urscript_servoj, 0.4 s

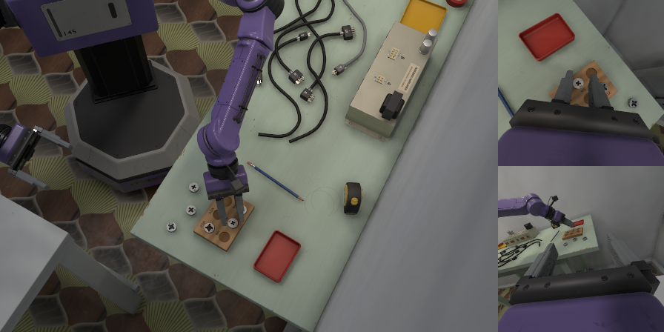R joints 129 84 42 134 97 -6 0, 502 -150 146, 67 74 -7, 73 -67 -14, 94. L joints 117 36 54 83 71 52 36, 708 211 63, 63 -4 -78, -6 -100 0, 31. Torso joints 586. Camera 1107 116 1368, -36 12 -92, 28 96 1
servoj([2.2444, 1.4666, 0.7408, 2.3385, 1.6912, -0.1051, 0.0066]) # right
rq_move(0) # right
servoj([2.0397, 0.6204, 0.9496, 1.4456, 1.2442, 0.9152, 0.6216]) # left
rq_move(171) # left
set_torso([0.586])

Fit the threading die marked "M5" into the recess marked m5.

servoj([2.2435, 1.4655, 0.7409, 2.3371, 1.6884, -0.1057, 0.0102]) # right
servoj([2.2119, 0.7203, 0.9412, 1.6290, 1.2412, 1.0370, 0.6067]) # left
rq_move(65) # left
